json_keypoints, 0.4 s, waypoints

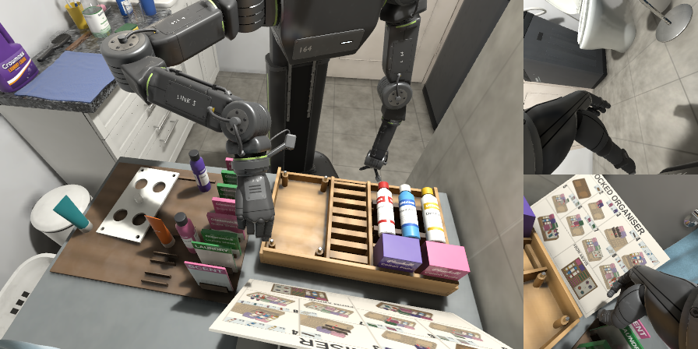R 565 -294 942, 9 -6 -99, 99 -8 10, 13, tips 13 21 104, 13 57 105, 5 36 62, -9 33 55, -18 33 50. L 83 319 392, -47 -15 -87, 25 -97 3, 81, tips 13 10 103, 18 -89 104, 3 -90 105, -11 -90 102, -24 -88 86. Base. Camera 822 -338 1428, -62 12 -78, 24 97 -4
{"right": {"points": [554.6, -286.4, 1061.3, 549.0, -292.2, 940.5, 582.0, -294.9, 943.6], "thumb": [12.8, 21.0, 104.3], "index": [12.6, 57.5, 104.9], "middle": [5.4, 36.1, 61.8], "ring": [-8.8, 33.4, 55.5], "little": [-17.7, 33.2, 50.0]}, "left": {"points": [139.6, 336.1, 496.1, 95.7, 269.8, 393.1, 70.9, 367.3, 390.1], "thumb": [12.6, 10.4, 103.3], "index": [17.7, -89.0, 104.3], "middle": [3.3, -89.5, 105.2], "ring": [-10.5, -90.1, 102.1], "little": [-23.7, -87.9, 85.7]}, "base": [0.0, 0.0, 0.000]}

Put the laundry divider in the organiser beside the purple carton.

{"right": {"points": [550.9, -413.8, 1060.1, 544.4, -388.6, 941.8, 574.7, -402.1, 941.9], "thumb": [12.9, 20.9, 104.3], "index": [12.5, 57.5, 104.9], "middle": [5.4, 36.1, 61.9], "ring": [-9.0, 33.5, 55.6], "little": [-17.2, 33.3, 49.9]}, "left": {"points": [139.4, 336.1, 496.2, 95.6, 269.7, 393.2, 70.8, 367.2, 390.1], "thumb": [12.6, 10.3, 103.3]}, "base": [-0.1, 0.1, 0.000]}
